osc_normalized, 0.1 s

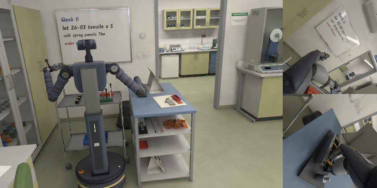R 429 -544 898, -4 -37 -93, 100 -9 0, 4, tips 15 35 124, 24 54 125, 7 54 125, -10 43 56, -22 42 51. L 508 327 1280, 36 -93 8, -93 -35 4, 96, tips 15 12 123, 21 -106 124, 4 -106 125, -13 -107 122, -28 -104 102. Base. Camera -1978 -177 1661, 94 -14 -31, -16 -99 -4

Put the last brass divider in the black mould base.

[0.000, 0.000, 0.000, 0.000, 0.000, 0.000, 0.83, -0.001, -0.009, 0.001, -0.001, 0.007, 0.000, 0.000, 0.008, 0.000, 0.000, 0.000, 0.000, 0.000, 0.000, 0.000, 0.000, 0.000, 0.000, 0.000, 0.000, 0.000, -1.00, 0.000, 0.000, 0.000, 0.000, 0.000, 0.000, 0.000, 0.000, 0.000, 0.000, 0.000, 0.000, 0.000, 0.000, 0.000, 0.000, 0.000, 0.000]
